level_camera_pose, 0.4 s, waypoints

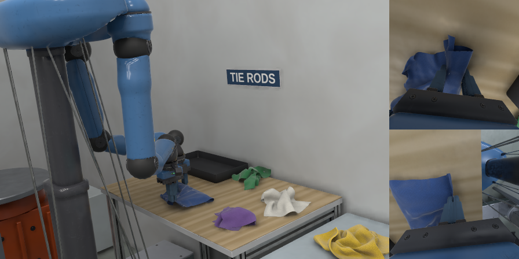R -148 639 1682, 0 100 0, -80 0 -61, 2. L -124 668 1870, 0 100 0, 80 0 60, 38. Base. Camera 1544, -2 22 98, 100 9 0
R463660670500600500420500439002 L469667718500600500580500560038 B500500500

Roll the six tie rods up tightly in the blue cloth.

R463664671500600500420500439004 L469667718500600500579500561032
